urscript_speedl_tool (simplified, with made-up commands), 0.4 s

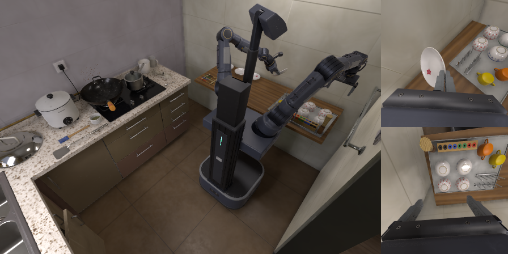R 901 770 1041, 11 99 13, -71 -1 71, 110. L 642 835 1364, 68 72 10, -8 21 -97, 3. Base. Camera 1782, -2 72 70, 100 3 0

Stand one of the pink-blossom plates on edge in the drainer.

right: speedl(in_tool([-0.005, -0.013, -0.010, 0.00, 0.00, -0.02]), a=5)
right: rq_move(0)
left: speedl(in_tool([0.090, 0.109, 0.022, -0.26, 0.19, -0.62]), a=5)
left: rq_move(255)
set_base([0.000, 0.000, 0.000])
